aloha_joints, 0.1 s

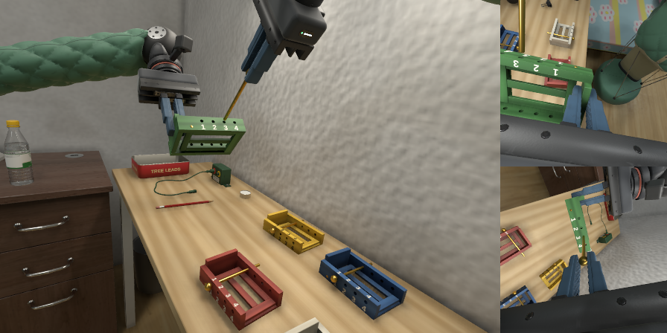R joints 109 61 -72 124 -84 71 -60, 658 -187 383, 55 46 -70, 55 44 72, 12. L joints 97 28 -78 91 139 -91 111, 698 -47 273, -55 -45 -71, -64 77 1, 9. Torso joints 458. Camera 257 -266 350, 95 16 -28, 19 -98 10
[1.689, 0.492, -1.359, 1.591, 2.432, -1.591, 1.930, 0.08, 1.895, 1.065, -1.264, 2.162, -1.471, 1.246, -1.050, 0.11, 0.458]

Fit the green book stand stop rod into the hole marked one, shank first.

[1.688, 0.492, -1.358, 1.591, 2.432, -1.591, 1.929, 0.00, 1.908, 1.063, -1.252, 2.180, -1.461, 1.260, -1.026, 0.00, 0.458]
